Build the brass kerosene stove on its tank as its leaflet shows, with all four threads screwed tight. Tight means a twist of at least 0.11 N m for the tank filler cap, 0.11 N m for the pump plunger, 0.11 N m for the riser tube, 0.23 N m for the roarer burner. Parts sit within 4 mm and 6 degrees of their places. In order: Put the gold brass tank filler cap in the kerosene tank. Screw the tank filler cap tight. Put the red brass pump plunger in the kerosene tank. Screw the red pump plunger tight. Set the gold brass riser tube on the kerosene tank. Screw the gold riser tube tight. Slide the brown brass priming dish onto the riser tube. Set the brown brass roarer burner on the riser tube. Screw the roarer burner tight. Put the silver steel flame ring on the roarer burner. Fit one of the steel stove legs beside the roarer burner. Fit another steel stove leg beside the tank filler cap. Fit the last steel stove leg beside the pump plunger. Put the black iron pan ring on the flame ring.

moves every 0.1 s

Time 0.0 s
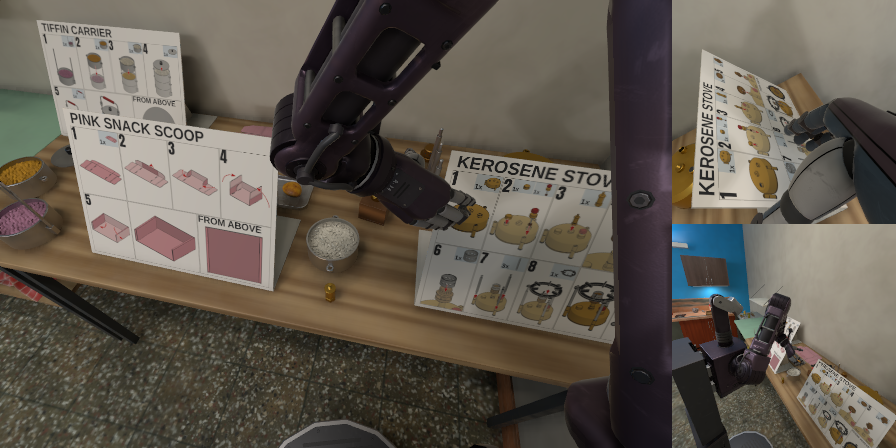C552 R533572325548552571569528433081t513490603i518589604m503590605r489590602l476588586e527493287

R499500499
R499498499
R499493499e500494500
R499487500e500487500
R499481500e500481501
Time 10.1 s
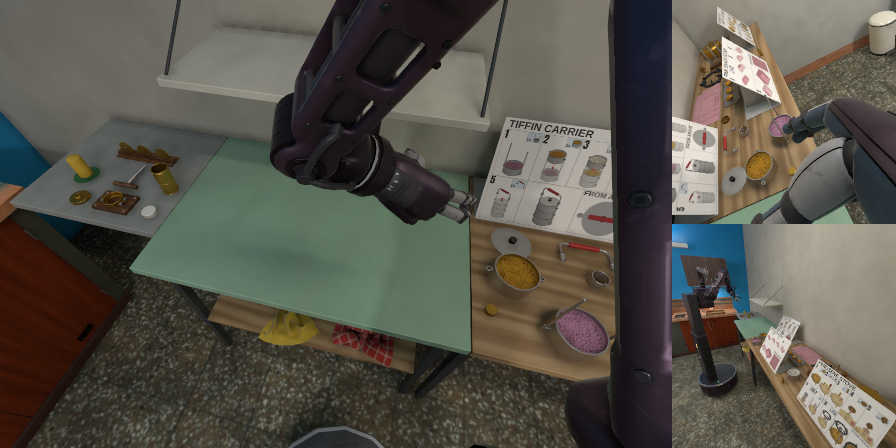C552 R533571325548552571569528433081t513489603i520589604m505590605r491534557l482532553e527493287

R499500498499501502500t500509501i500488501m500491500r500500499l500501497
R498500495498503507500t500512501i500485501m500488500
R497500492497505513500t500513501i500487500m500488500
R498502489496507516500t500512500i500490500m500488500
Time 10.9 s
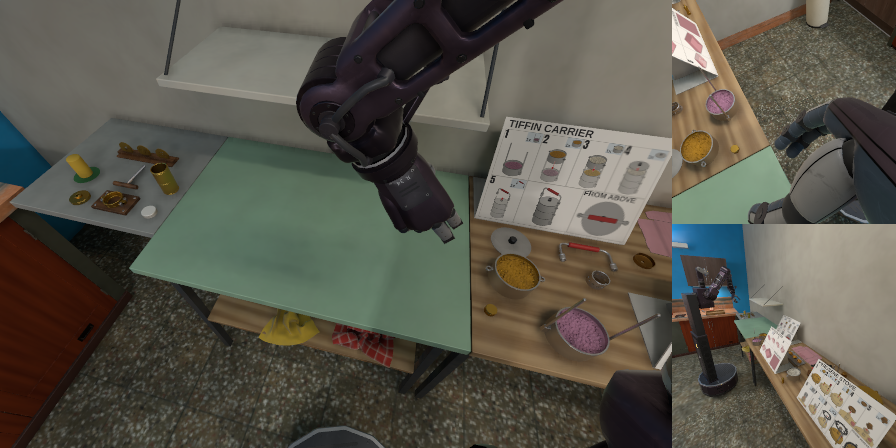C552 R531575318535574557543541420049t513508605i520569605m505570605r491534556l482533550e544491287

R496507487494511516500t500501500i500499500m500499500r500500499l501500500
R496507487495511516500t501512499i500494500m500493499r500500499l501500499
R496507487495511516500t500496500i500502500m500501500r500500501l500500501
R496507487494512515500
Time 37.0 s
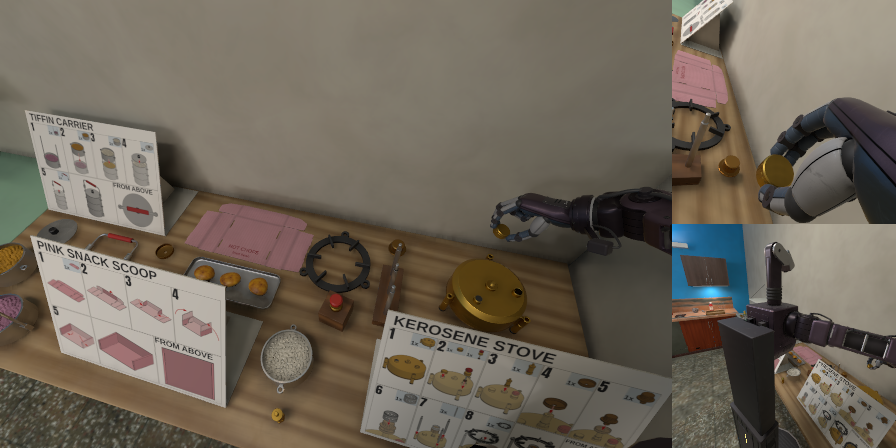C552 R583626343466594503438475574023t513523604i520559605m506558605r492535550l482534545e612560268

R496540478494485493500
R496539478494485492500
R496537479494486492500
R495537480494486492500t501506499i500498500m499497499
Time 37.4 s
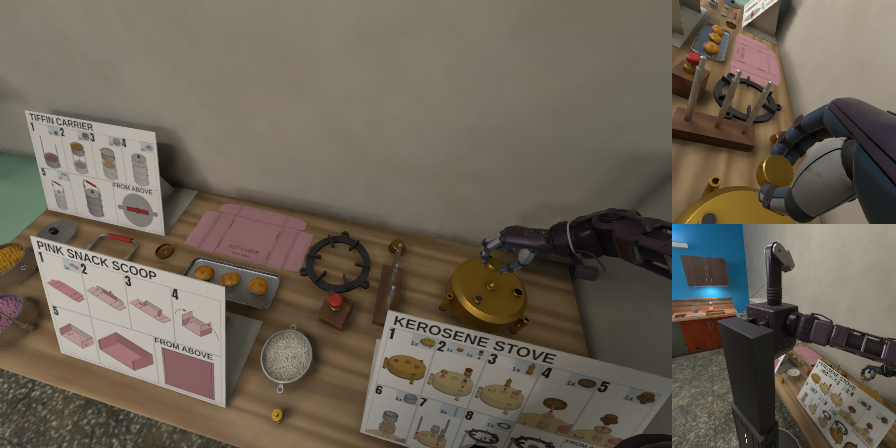C552 R582642334476597489422488561023t513523604i520559605m506558605r492535550l482534545e609565273

R495537483494486492500t501505499
R497531489495488494500
R498522495497491495500t501506499m500496499r500500499
R498512497498495497500l500500499
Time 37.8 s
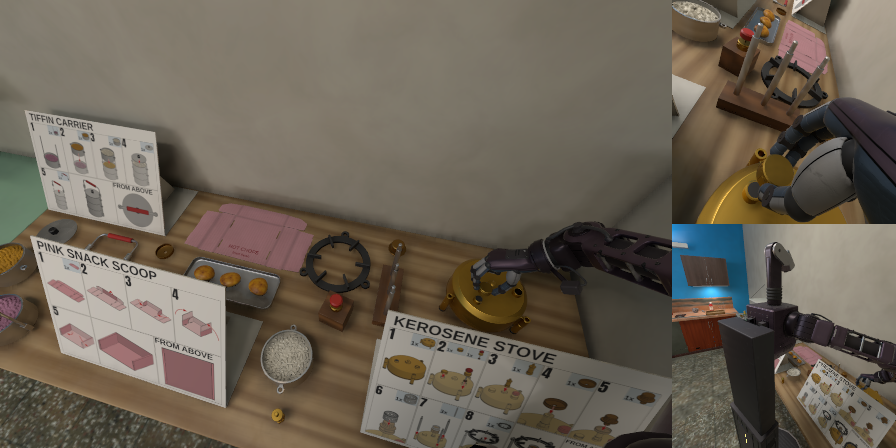C552 R581655328488597479412499547023t513523604i520559606m505558605r492535550l482534545e604571279

Ri500497500
Ri500497499r500501499
hold
hold
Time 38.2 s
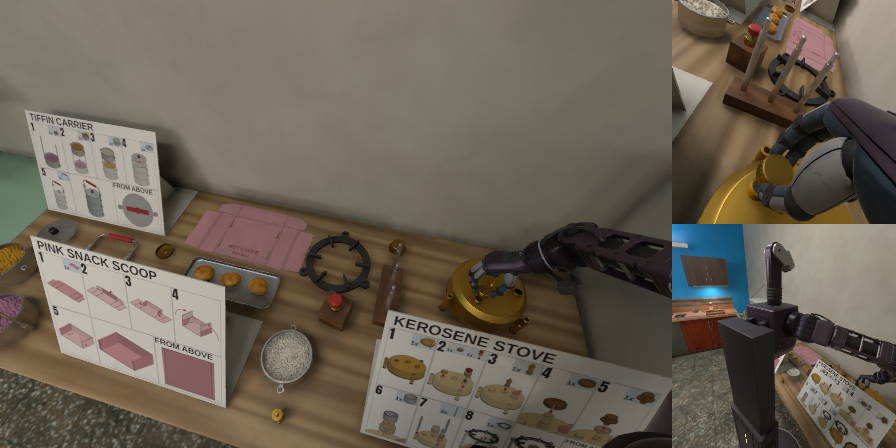C552 R581656328489597478411500546022t513523604i520558605m505558605r492536548l482534544e603572280

R499499500
R499501500
R499506499t499507499
R499509498
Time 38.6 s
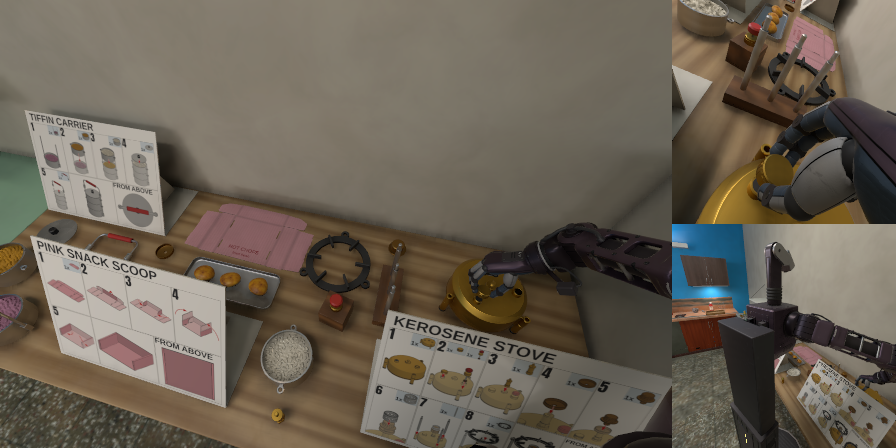C552 R581657328489597478411500546022t513523604i520558605m505558605r492536548l482534544e603572280

R499510498
R499507498
hold
hold
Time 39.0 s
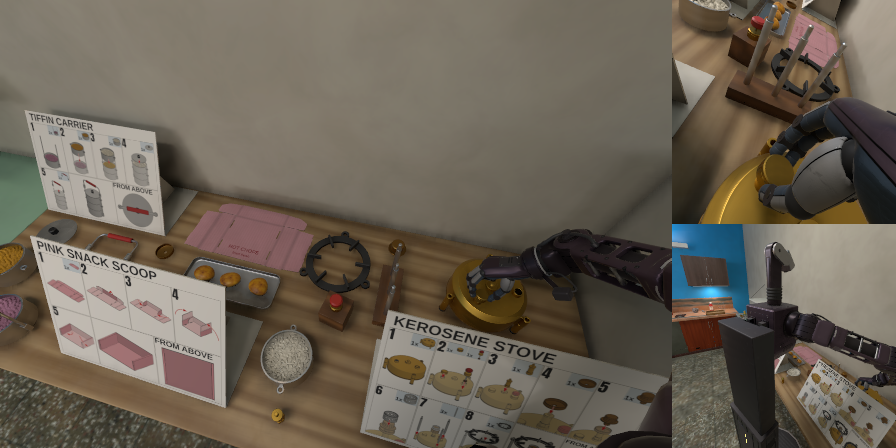C552 R581661328489597478411500546022t512523605i520558605m505558605r492536548l482534544e602574280

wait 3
Rt501507498m500495498
hold
hold
R499500499
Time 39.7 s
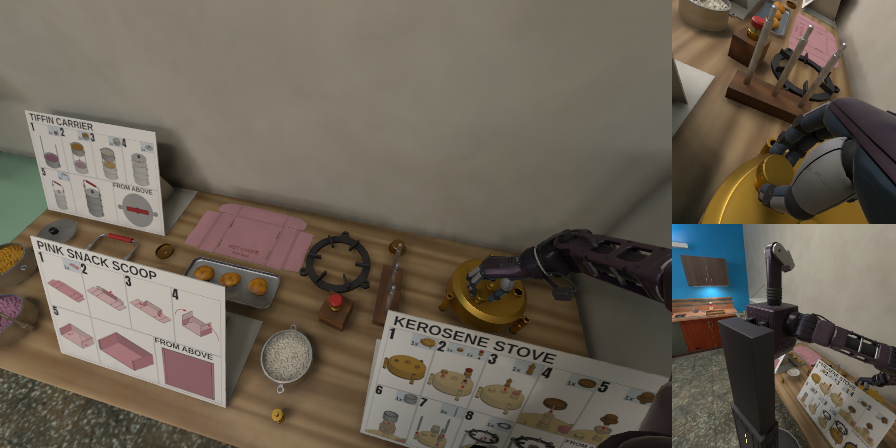C552 R581661328489597478411500546022t513523604i520558605m505558605r492536548l482534544e602574280

R499503499t501506499i499498500m500497499
R498505499t501505499r500500501
R498505499l501500501
R499505499t500505499m500497499r500499501
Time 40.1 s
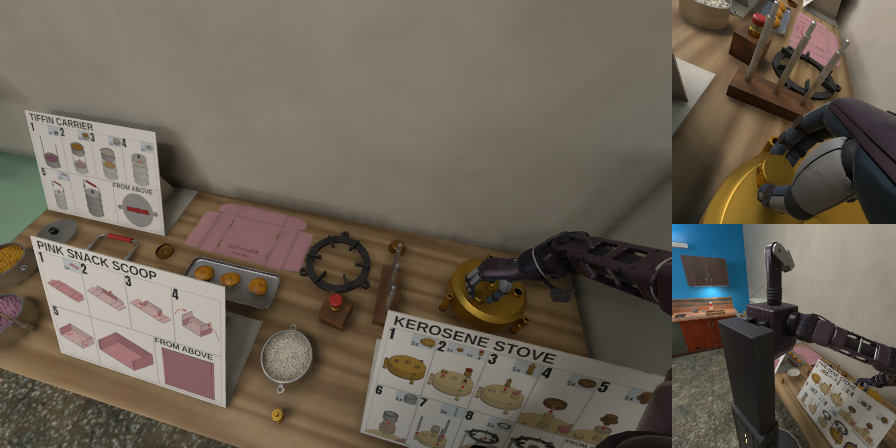C552 R581662328489597478411500546022t513523604i520558605m505558605r492536549l482534544e601576281

R499505499
R499503499
hold
Rt500506498
Rt500505499i500499500
Rt500504499m500498500
Rt500501500m500499500
Rt500499500i500501500m500501500
Rt500497500i500503500m500503500
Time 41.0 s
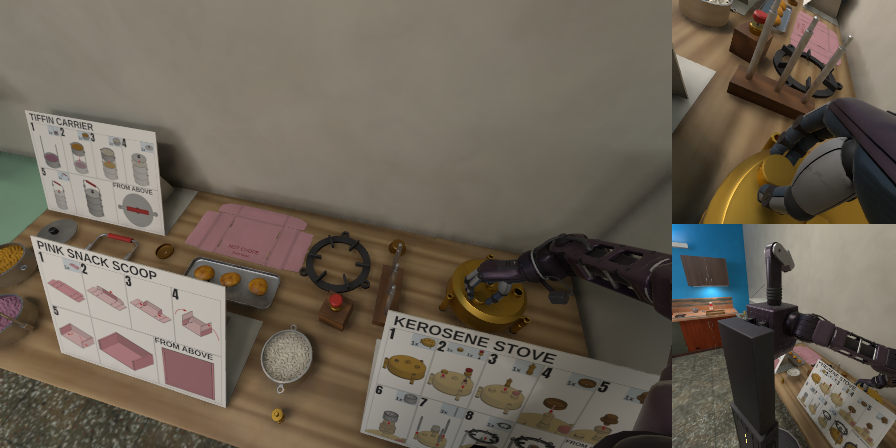C552 R581664328489597478411500546024t513522604i520559606m505559605r492535549l482534545e600577281

Rt500495500i500505500m500505500
Rt500493500i500505500m500507500r500500502l500500501
Rm500504500r500500503l500500502
Ri500501500m500501500l500500503
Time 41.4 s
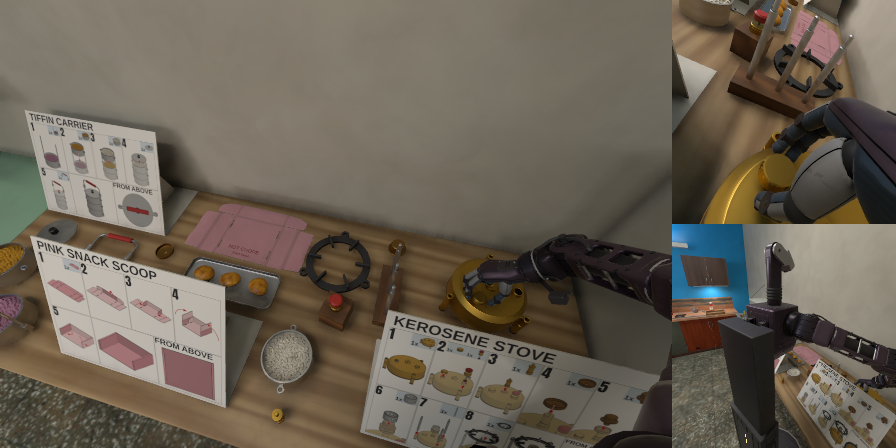C552 R581664327489597478411500546036t513516604i520564606m505565605r492535551l482534546e600577281

R499499500501500499500r499500503
R498499499506500497500
R498499498512500494500l500500501
R498498497515500493500r500500501
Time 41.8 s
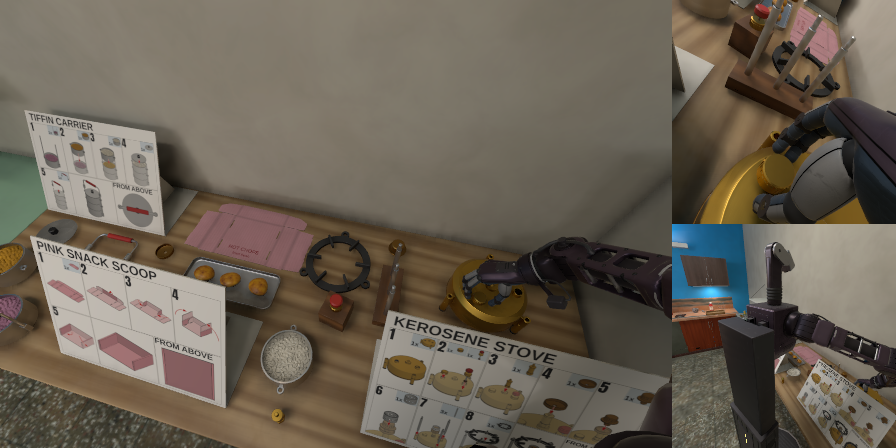C552 R581664328493599486411500546037t513515604i520564606m505564605r491535554l482534548e603575278

R498498497514500493500
R498498498509500495500l500499501
R498499499504500498500r500499501
hold
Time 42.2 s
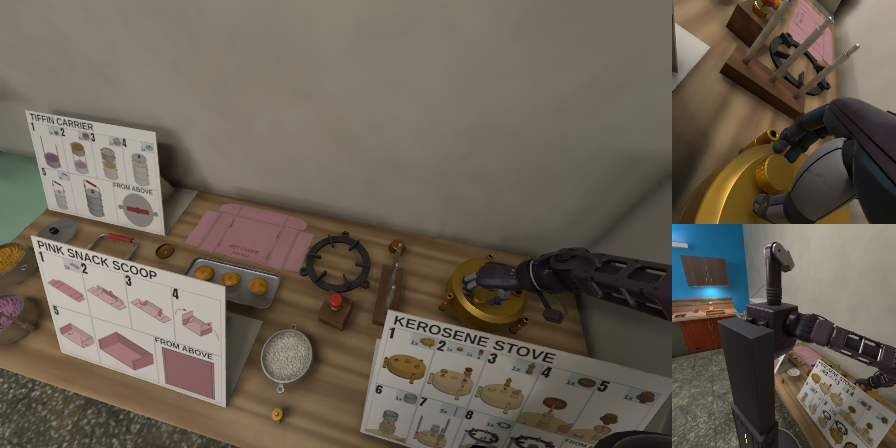C552 R581664328500600500411500546037t513515604i520564606m505564605r491534555l482533549e606572274

hold
R500499500500493500500t500501500i500498500
R500499499500484500500t500506500i500496500m500498500
R499500500500470500500t500501500i500499500m500501500
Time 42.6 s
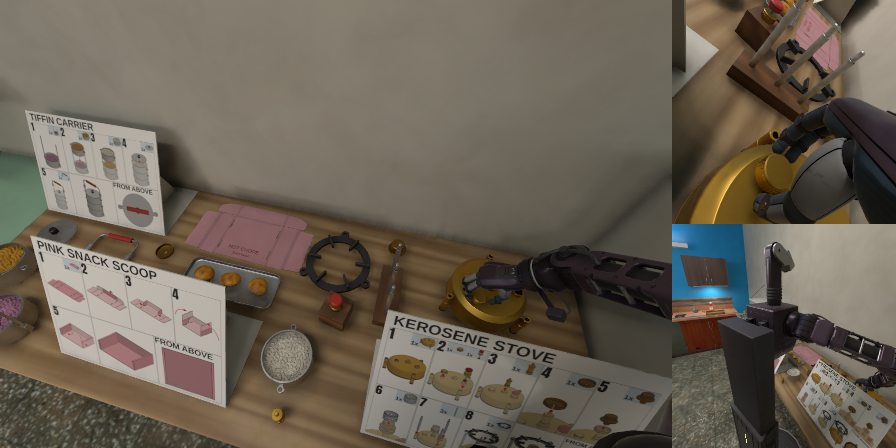C552 R581664328500600500407500536035t513516604i520562606m505564605r491534555l482533550e605573275

R498500500500459500500m500499500e480510527
R498499500500454500500
R499499500500452499500
R499499500500452499500
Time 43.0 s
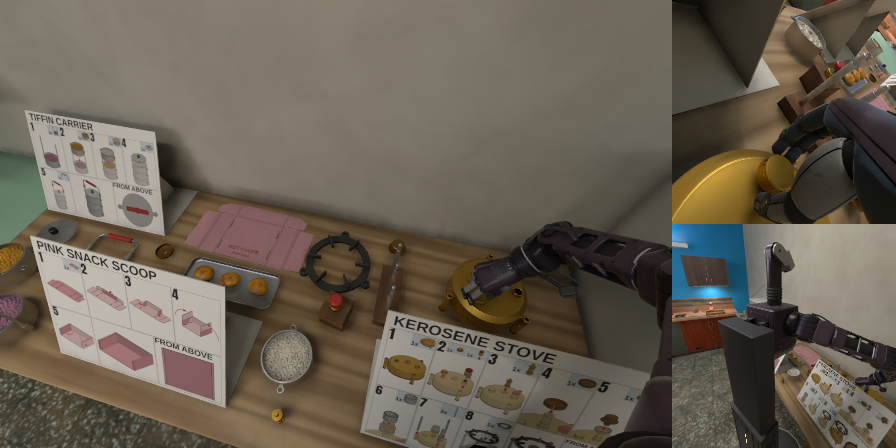C552 R581664327500600501403500476034t513516604i520563606m505563605r491534555l482533550e596577286

R499499500500454499500t500505500i500494499m500496500
R499499499499464500500
R499499499499477500500i500494500m500496500
R499500499500495499500t500504500i500496500m500496500e494499506
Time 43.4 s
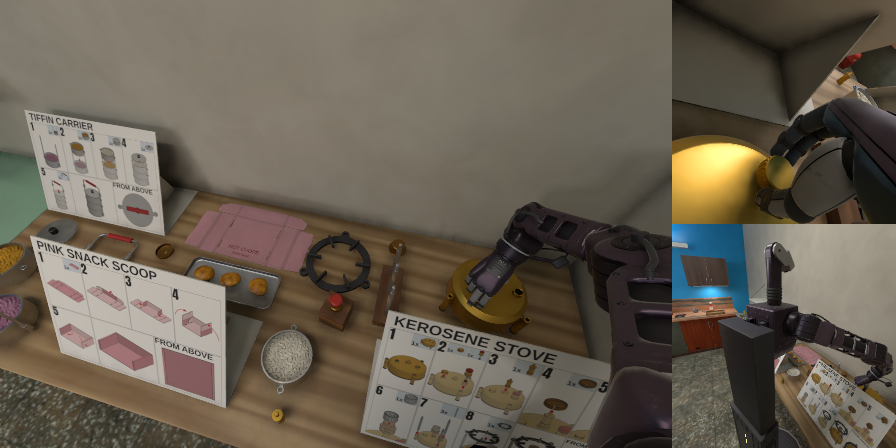C552 R581664327499600500427499431026t513520604i520558605m505559605r491534555l482533550e587580294

R499500499500512499500t500504500i500501500m500496500
R499500499500532499500t500501500m500496500
R499500499500548500500t500504499i500496499m500498499
R500499499500557500500t501510497i499493499m500496498r500500498l501500498
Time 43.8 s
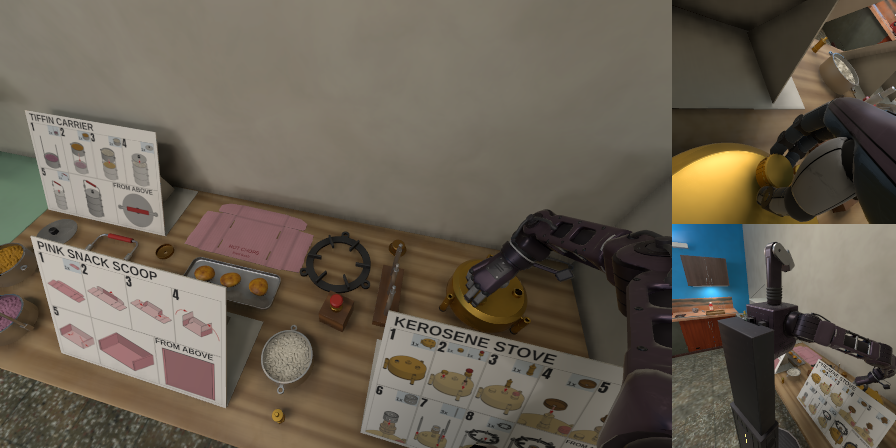C552 R581664328500600500407500464024t512521605i520558605m505557605r491534555l482533550e593578289

R500498499500559500500t502515496i499491499m500495498
R499498499501559500500i499492498r500500497
R499498499501558500500t503514496i499491498m500493498l501500498
R499498499501558500500r500500498
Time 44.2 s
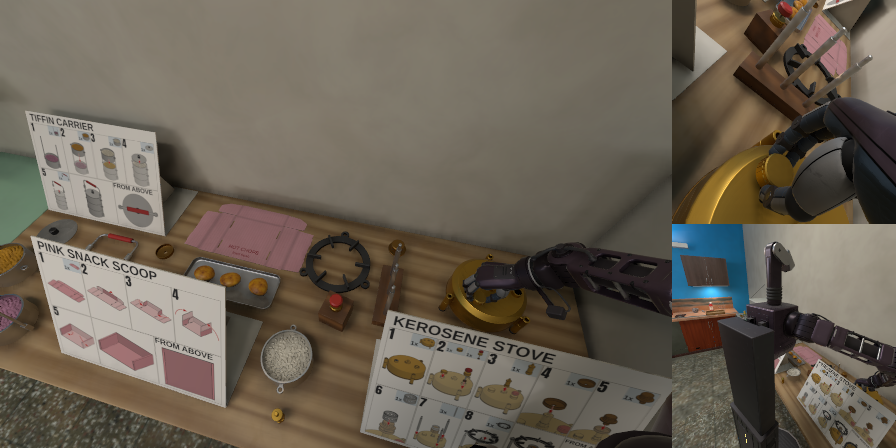C552 R581664328501600500410501544021t512523604i520557605m505557605r491534552l482533547e606572275

R499498499500559500500r500500498l500500498
R498497500501559501500r500500498l500500498
R498497500501556501500t502511497i499493498m500496498e501490503
R499498500501543500500t501504499i500498499m500499499r500500501l501500500
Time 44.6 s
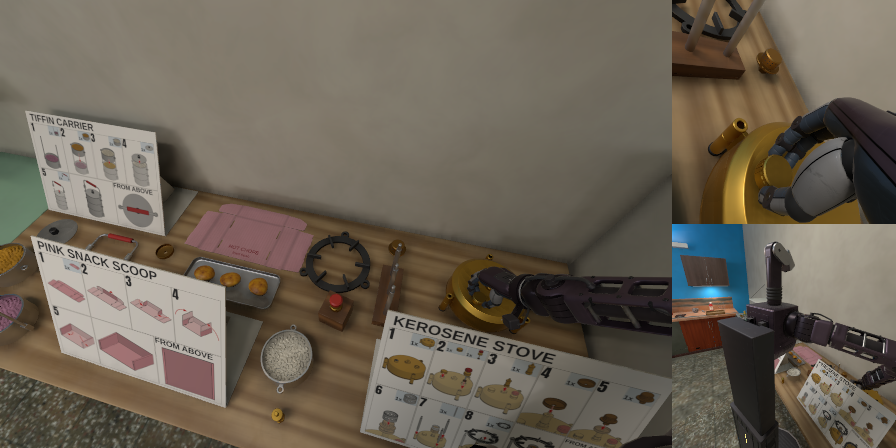C552 R581664328499600501471499596021t512521604i520555605m506555605r492534550l482533545e608566273

R499499498499526499500t500501499i500503500m500502500l500500501
R499498499500506499500t500498500i500504500m500504500
R499499500500488500500t500496500i500506500m500505500l500500501
R499499501500467500500t501495500i500505500m500506500r500500502l500500501
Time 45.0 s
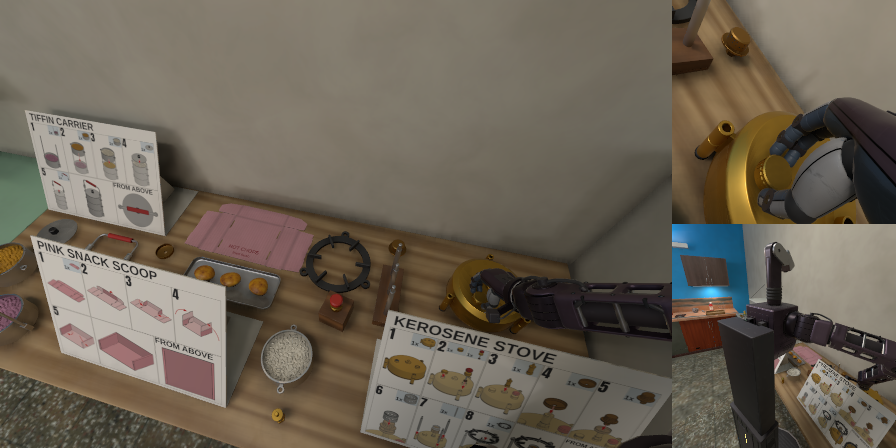C552 R581664328500600500485500599028t512520604i521560605m506559605r492534552l482533546e609566273

R499499500500451500500m500503501l500500503
R499500499500444500500i499501500
R500500498500442500500i499500500r500500502l501499502
R499500499500441500500l500500501
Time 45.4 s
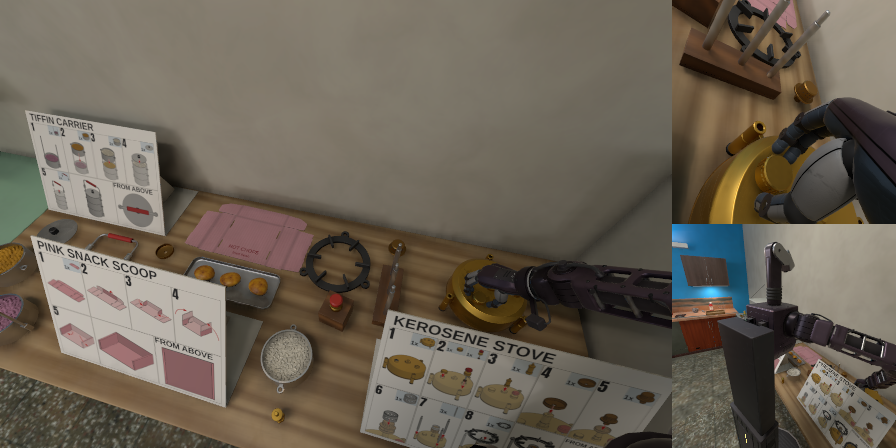C552 R581664328500600500422500563034t512516604i520563605m506563605r492533554l482533549e607569273

R499499500500442500500l500500501
R499499500500443500500r500500501
R498499500499443500500
R498500500499442500500e461514539
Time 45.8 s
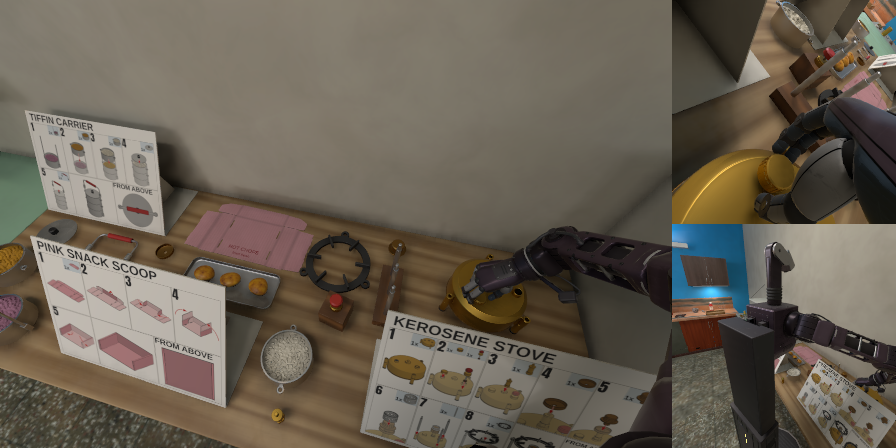C552 R581664327500600500401500485034t512516604i520563605m506563605r492533555l482533550e598576285

R498499500500444500500t500504501i500495500m500494500
R498498500500457499500
R499499500500474499500t500504500i500495500m500494500
R499500499500494499500t500505500i500495500m500498500
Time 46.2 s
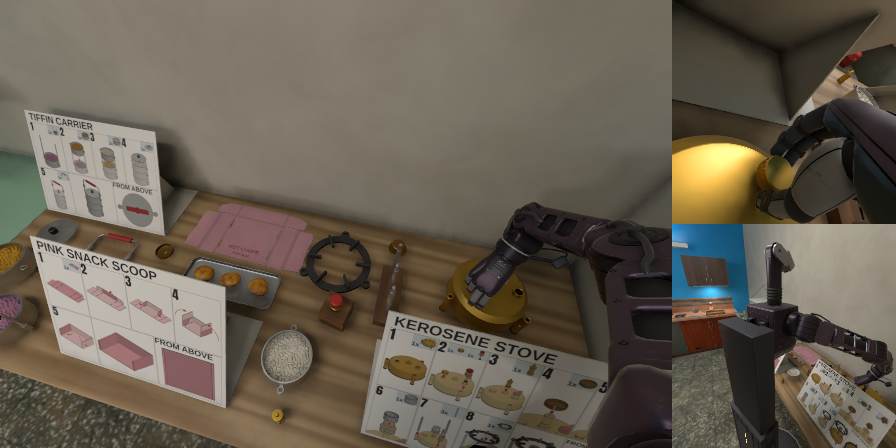C552 R581664327499600500427500431026t513519605i520559605m506558606r492533555l482533550e587579295

R499500499500512499500t500503499i500499500m500498499
R500500499500532499500t501507498i500497499m499496498r500501499l501500499
R500500499500548500500t502512496i499495498m499493497r500500497l501500498
R500499499500557500500t502514496i499493498m499492497
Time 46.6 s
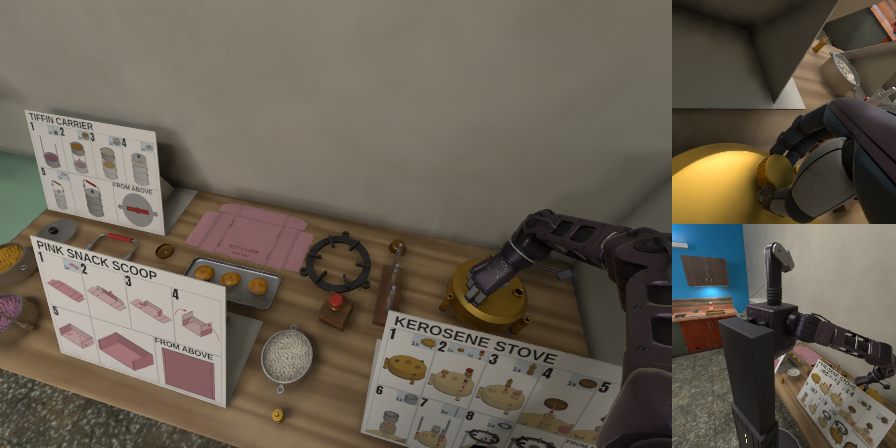C552 R581664327501600500407500463022t512522604i520557605m505557605r492534554l482533549e593577290

R499498499500559500500t502513497l501500498
R499498499501559500500i499493498r500500498l501500498e530482465
R499498499501560500500r500500498
R499498499501559500500r500500498l500500498
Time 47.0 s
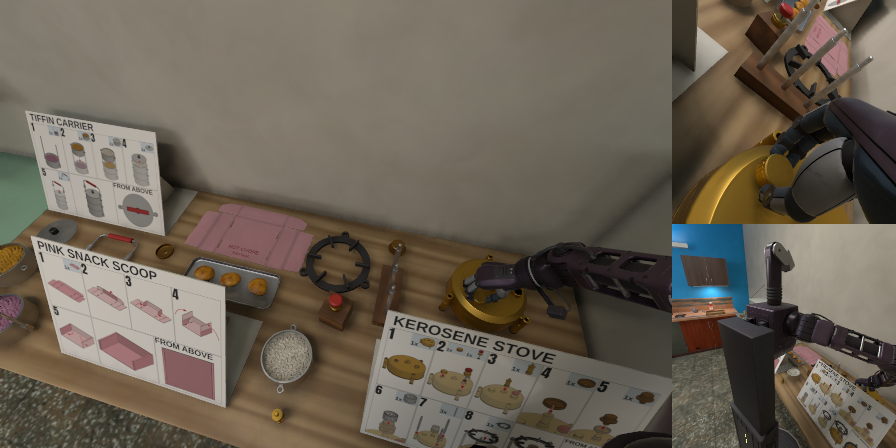C552 R581664328501600500410501543021t513523604i520557605m505556605r492533551l483533547e605571277

R499498500501559501500
R499498500501559501500r500500498l500500498
R499498500500557500500t501510498i499495499m500495499
R499498500500543500500t500504500i500498500m500499500r500501500l501500500
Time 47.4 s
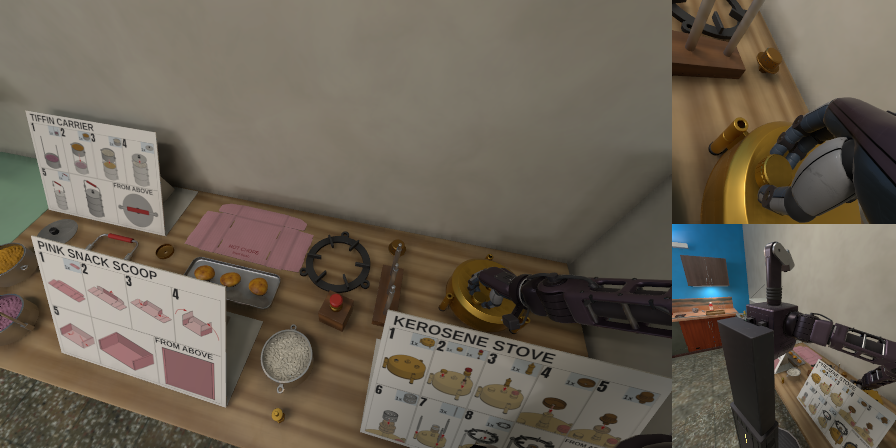C552 R581664328500600500471500596022t513522604i520557605m505556605r492533549l482533545e608566273

R499499499500526499500t500499500i500501500m500502500r500500501l500500501e500504498
R499499499500505500500t500498500i500504500m500504500
R499499500500487500500t500497500i500505500m500505500
R499499501501467500500t500497500
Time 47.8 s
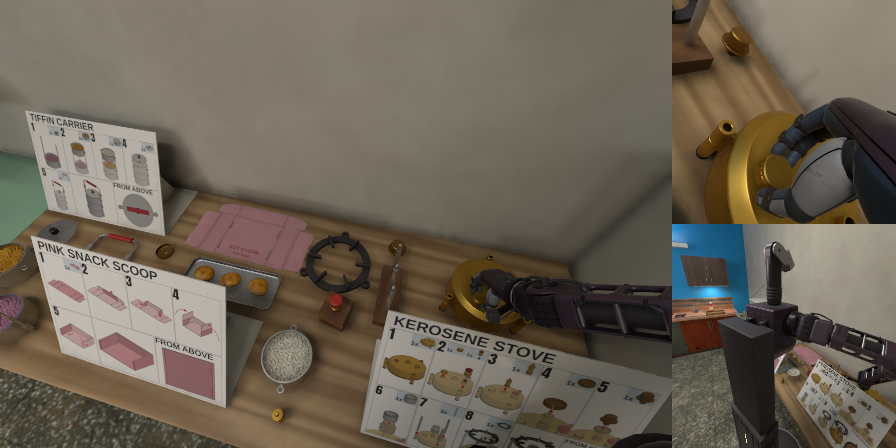C552 R581664328500600500485500599028t512520605i520560605m505560605r492533550l482533545e609567272

R499500501501451500500t500497500i500501500r500500501l500500501
R499500499500443500500m500501500r500500503l500500502
R499500498499442500500t500498500i500501500l500500503
R499499499500442500500i500501500r499501503l500500503
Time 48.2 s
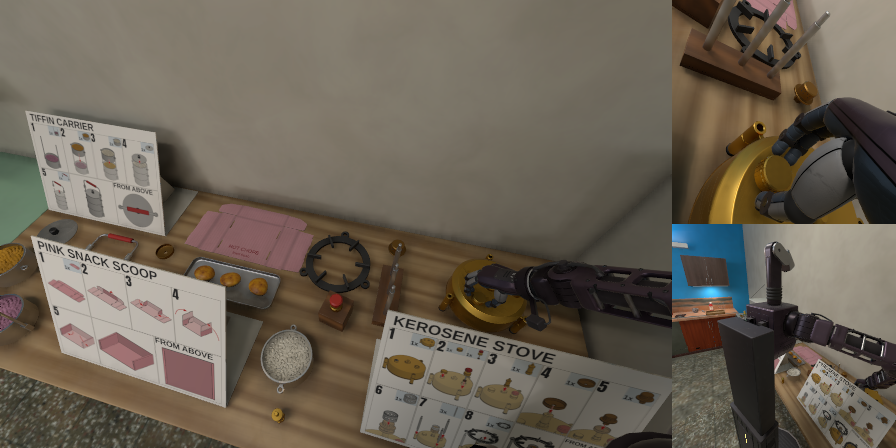C552 R581664328500600500422500563032t512517605i520562605m505562605r492533553l482533547e607569274

R499499500500442500500r499501502
R499500499500442500500
R499500499500442499500r500500501l500500501
R499500499499441499500
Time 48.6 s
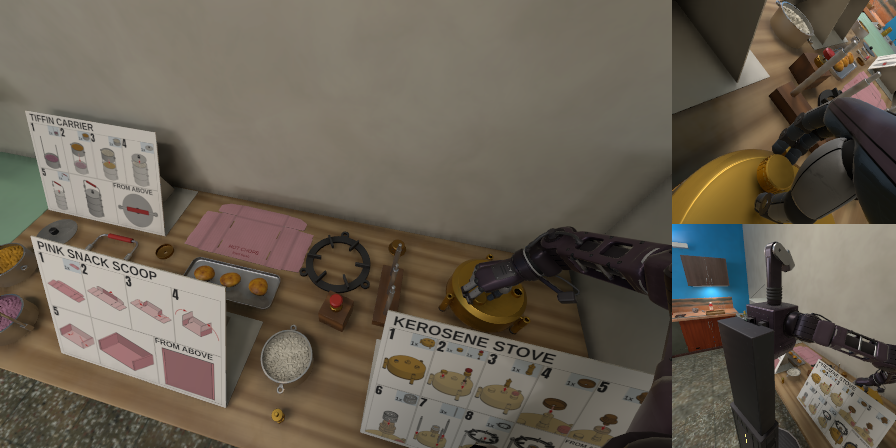C552 R581664327500600501401500485033t512516605i520563605m505562605r491534555l482533549e597576286

R499499500499444499500t501506500i500496500m501495500
R498499500499457500500
R498499500500474500500i500496500m500495500
R499499499500494499500t500504500i500496500m500499500
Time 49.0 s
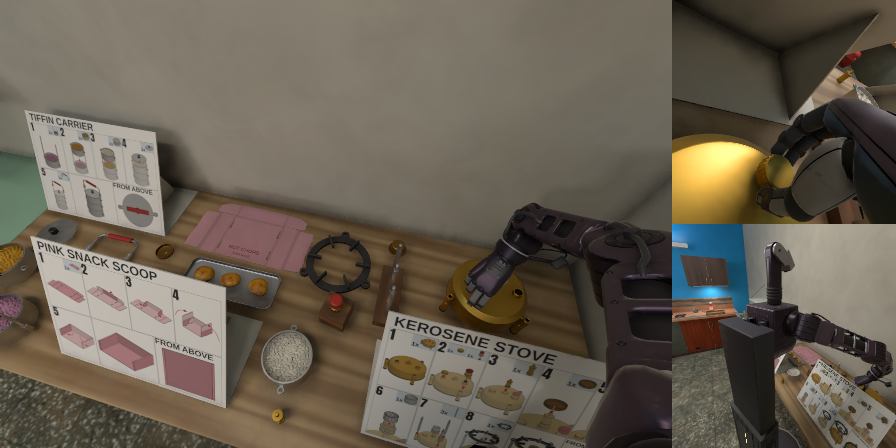C552 R581664328499600500427500432025t513521605i520559605m506558606r492534555l482533550e586580295

R500499498500512499500t499500500i500496500
R500500498500532500500t500503499i500499500m500498499e520493486
R499500499500548500500t501508498i499497499m500494498r500500499l501500499
R499499499500557500500t503515496i499495499m500491497r500500497l501500498
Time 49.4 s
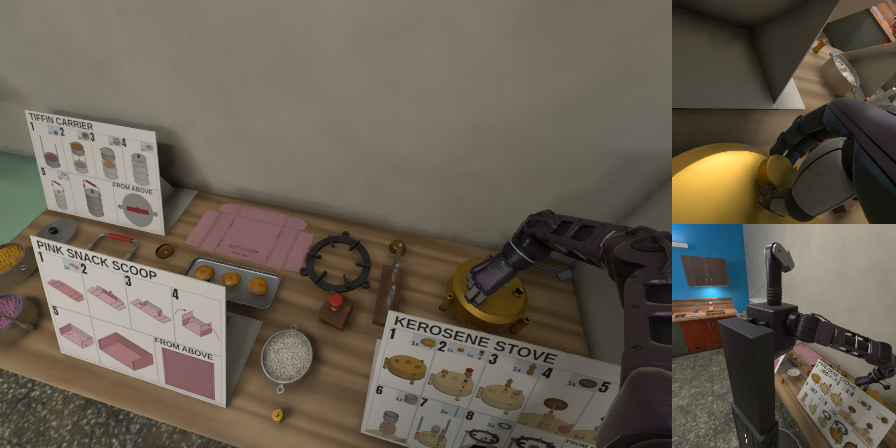C552 R581664328500600500407500463023t512522604i520558605m505558605r492534555l482533550e593577290

R499498499500559500500i499494498
R499498499500559500500t502514496i499493498m499492497l501500498
R499498499500559500500r500500498l501500498
R499498499501559500500r500500498
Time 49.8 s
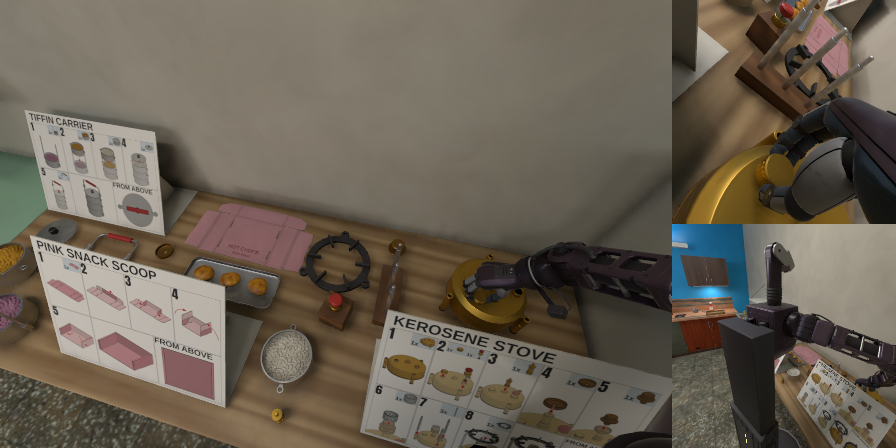C552 R581664328501600499410501543021t513523604i520557605m505556605r492534552l483533547e605571277

R499498500501560500500r500500498l500500498
R498498501501559501500
R499498500501556501500t501511497i499495499m500494498r500500498e502494498
R499498500500542500500t500504499i500499500m500499500r500501500
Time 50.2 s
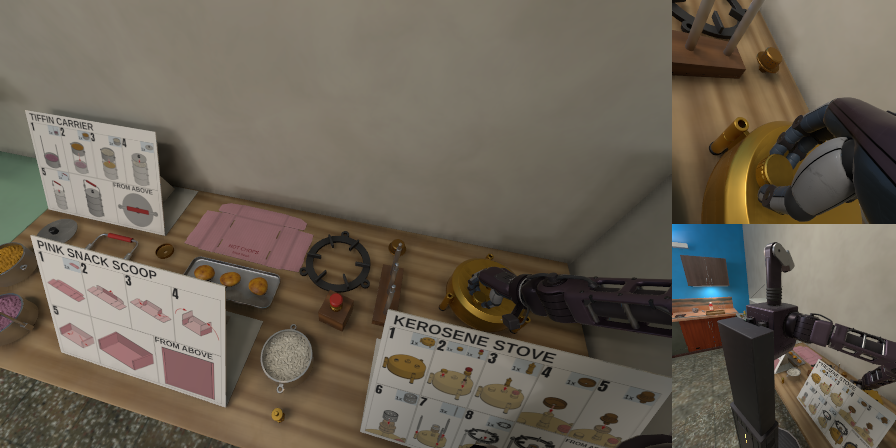C552 R581664328499600500471500596021t513523604i520557605m505556605r492533550l482533545e609566272

R499498500500527499500t500499500i500502500m500502500r500500501l500500501
R499498500500513499500t500497500i500503500m500504500
Rt500496500i500505500m500505500
hold
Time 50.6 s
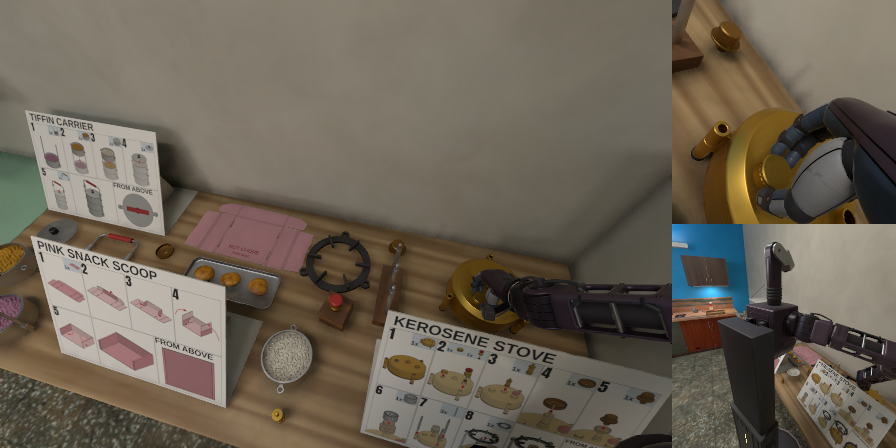C552 R581664328500600500496500600028t513520604i520560605m505559605r492533551l482533546e608567273

Rt500497500i500501500r500500501l501500501
Rm500502500r500500502
Rt500498500i499500500l500500502
R499500500i500501500r500500502l500500502
Rm501500500r500500502l500500502
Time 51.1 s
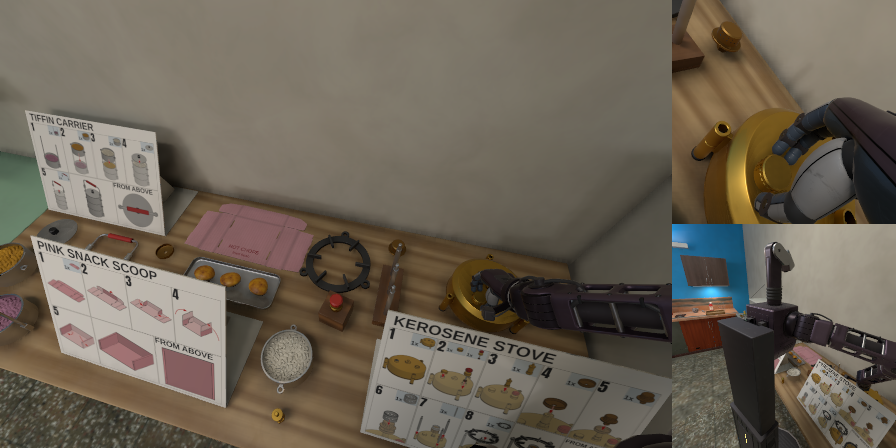C552 R581664328500600500496500600034t512516604i520562605m505563605r492533553l482533548e608567273

R498500500
Rr500500501l500500501
Rr500500501l500500501
hold
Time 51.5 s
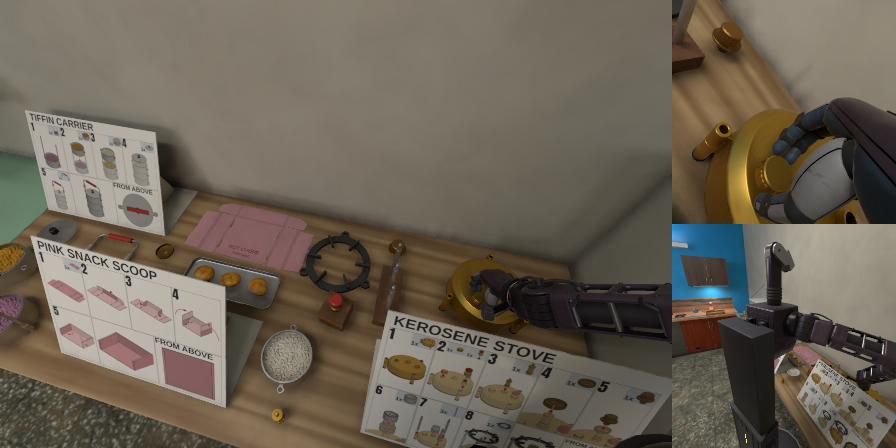C552 R581664328500600500495500600034t512516604i520563605m506562605r492533555l482533550e608567273

R500500500500496500500
R500500500500489500500
R499499500500476500500
R498499500501459500500
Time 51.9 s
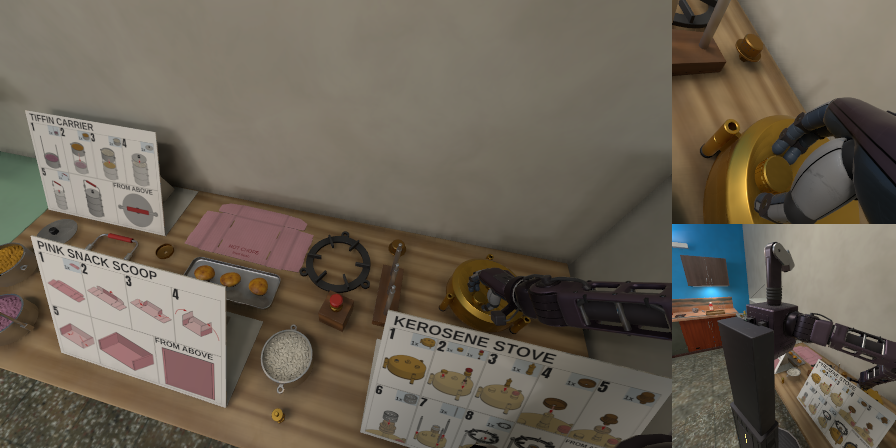C552 R581664328500600500472500596034t512516604i520563605m506562605r492533555l482533550e609567272

R499499500500447500500
R500500498499442500500
R500499499500442500500
R499499500500442500500
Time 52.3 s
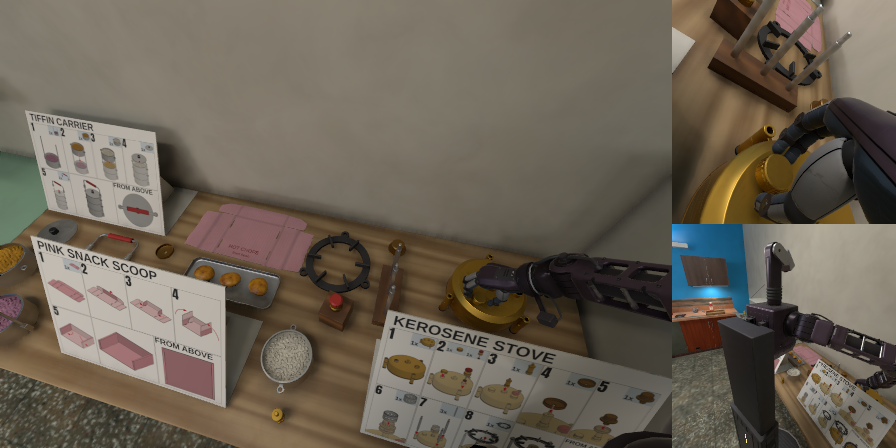C552 R581664328500600501411500546034t512516604i520563605m506562605r492533555l482533550e606570275

R499499500500441500500
R498500500499442500500
R498500500499442500500
R498499501500442500500
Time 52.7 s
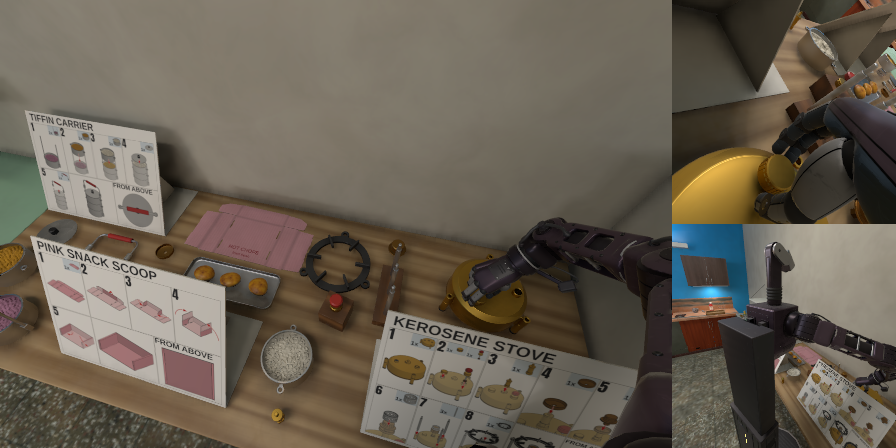C552 R581664328500600500406500465034t512516604i520563605m506562605r492533555l482533550e595577288

R498499500500451500500t500505500i500495500m500495500
R498499500500465499500
Ri500495500m500495500
R499499499500503499500t500504500i500495500
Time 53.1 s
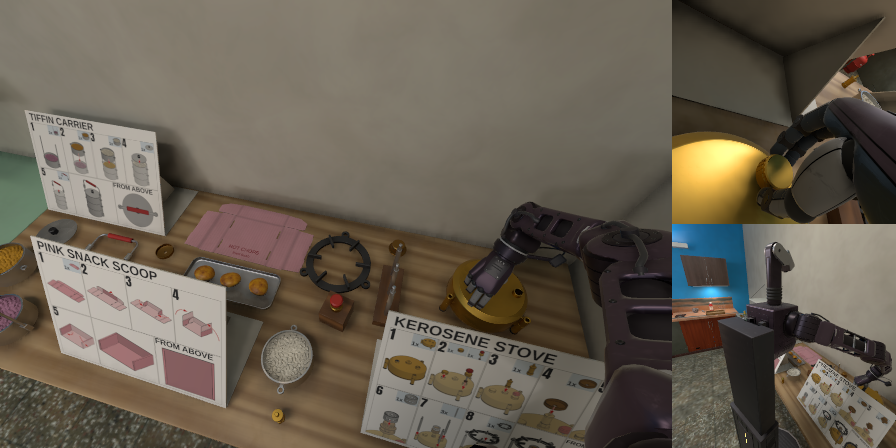C552 R581664328500600500428500431025t512521604i520558605m506558605r492533555l482533550e586580295

R499500499500523500500t500504500m499500500
R499500499500542500500t501504499i500498499m500497499
R500500499500553500500t501509497i499496498m500495498r500501498l500500498
R499499499500557500500t502513496i498493498m500493497r500500497l501500498e535484467
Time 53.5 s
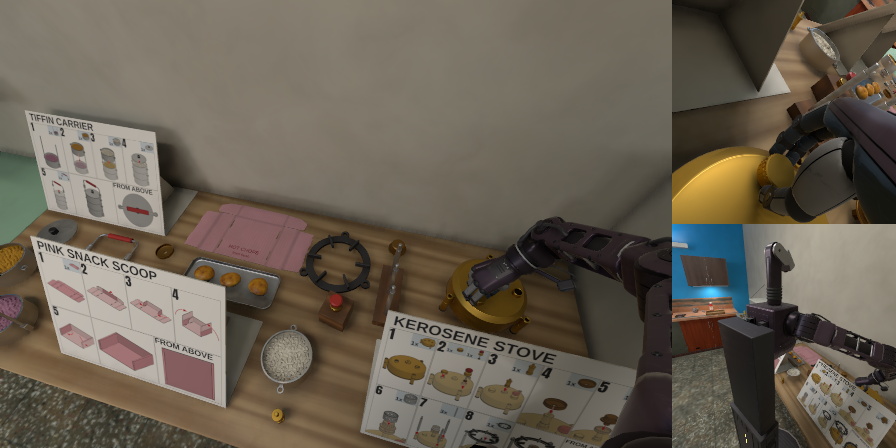C552 R581665328500600500401500483022t512523604i520557605m506557605r492534554l482533549e595578288

R499498500500559500500
R499498500501559500500t502512497m499493498r500500498l501500498
R499498500501559500500i499492498r500500498
R499498500501559500500t501513497m500494499r500500498l500500498
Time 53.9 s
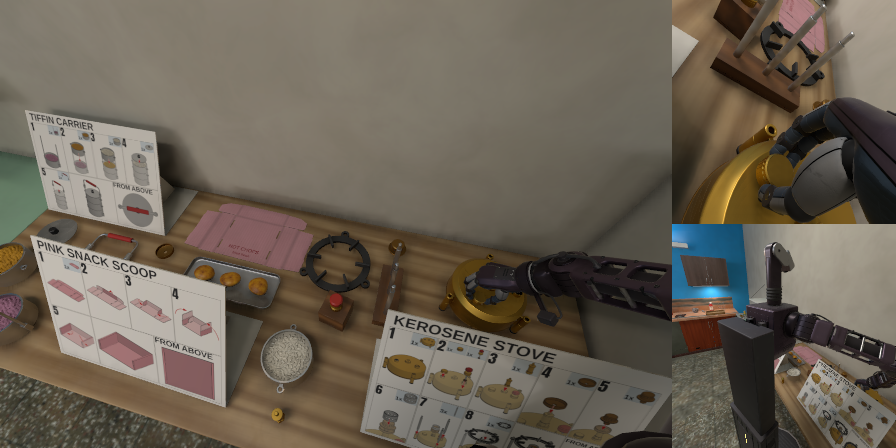C552 R581664328501600499421501562021t513523604i520557605m505556605r492533551l483533547e606570275

R498498501501558501500r500500498l500500498
R498498501501558501500
R499498500500550500500t501507498i499497499m500498499e500496502
R499499500500535499500t501501500i500501500m499500500r500500501l500500501
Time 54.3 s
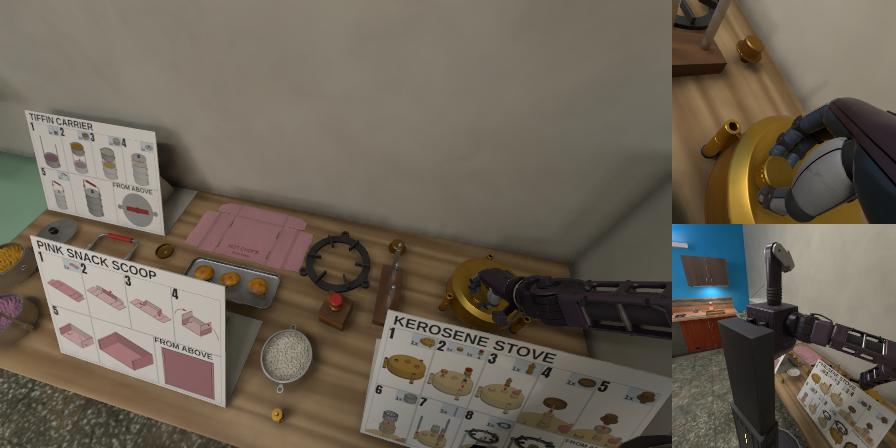C552 R581664328499600500484500599022t512522604i520556605m505556605r492533550l482533545e608566273

Rt501498500i500503500m499503500
R500499500500497499500t501496500i500505500m500504500
R499499501500477500500t501496500i500505500m500505500
R499499501501458500500i500503500
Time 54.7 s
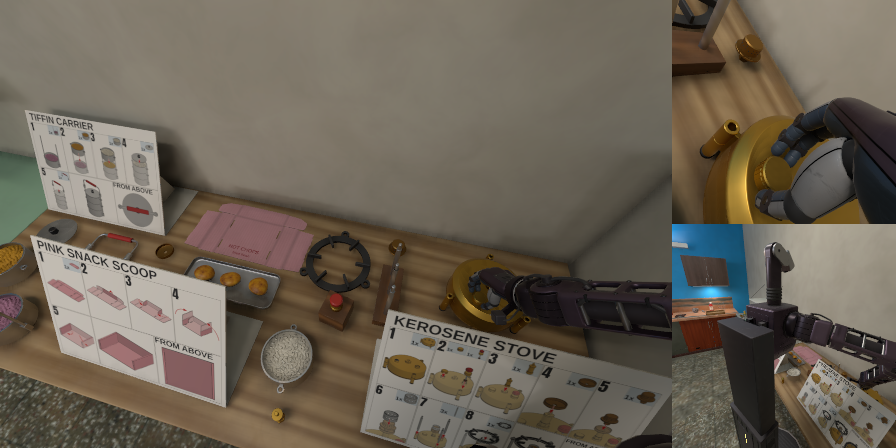C552 R581664328500600500471500596031t513518604i520561605m505561605r492533551l482533546e609566273

R499500500500447500500t500498500m500502500r500500502l500500501
R500500498500442500500r500500503
R499499499500441500500i500501500m501501500l500500501
R499500499500442500500l500500501
